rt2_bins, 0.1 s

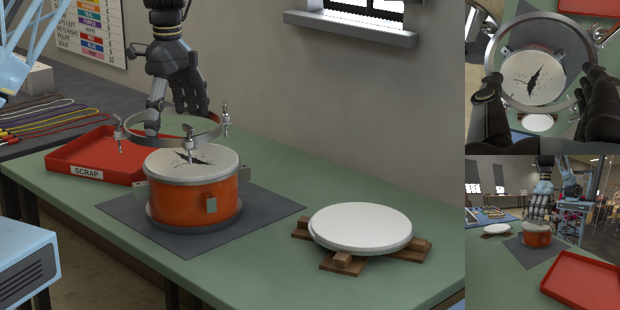R 720 56 1009, 1 0 -100, 100 10 1, 152, tips 0 -91 176, 30 84 180, 0 87 178, -30 84 179. Camera -557 -877 1555, 79 49 -37, 52 -86 -3

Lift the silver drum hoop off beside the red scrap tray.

0 133 143 128 128 127 127 0 128 128 128 128 128 128 128 128 128 128 128 128
